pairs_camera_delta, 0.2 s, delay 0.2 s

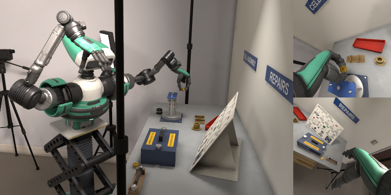R -203 -101 1089, -2 96 27, 97 9 -24, 96, tips 15 -12 123, 21 106 124, 4 106 125, -13 107 122, -28 104 102. L 225 -56 1714, -1 96 27, -92 9 -37, 20, tips 15 -28 124, 24 -63 125, 6 -64 125, -10 -43 56, -22 -42 50. Base. Camera 629, 1 -96 -28

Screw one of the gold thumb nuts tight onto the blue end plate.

R: position x=+0 y=+0 z=-1 | L: position x=-33 y=-19 z=+59 rotation rx=+0.5 ry=-8.2 rz=-1.8 grip=-15 thumb thumb_x=+2 thumb_y=-9 thumb_z=-3 index index_x=-2 index_y=+4 index_z=-2 middle middle_x=+0 middle_y=+5 middle_z=-2 ring ring_x=+0 ring_y=+1 ring_z=+0 little little_x=+0 little_y=+0 little_z=+0 | base forward=+0 left=+0 turn_left=+0.0
